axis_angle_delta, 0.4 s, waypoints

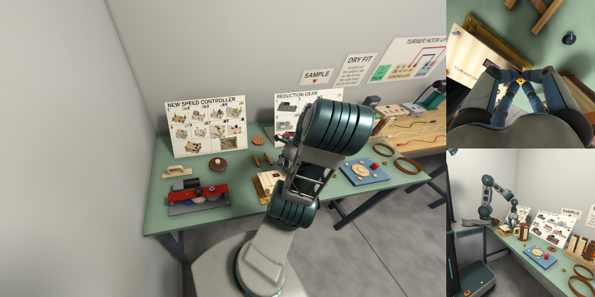R 347 -326 81, 0 0 -100, -28 -96 0, 14, tips 0 -17 157, 17 0 157, 0 17 157, -16 0 158. Base. Camera 15 134 699, 65 -26 -71, -37 -93 0

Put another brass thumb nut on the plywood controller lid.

position: 0.0 0.0 -0.1; rotation: 0.00 0.00 -1.00 49.3; gripper: 0.0; thumb: 0.0 0.7 -0.3; index: -1.2 0.0 -0.6; middle: 0.0 -1.2 -0.5; ring: 1.4 0.0 -0.7
base: 0.0 0.0 0.0
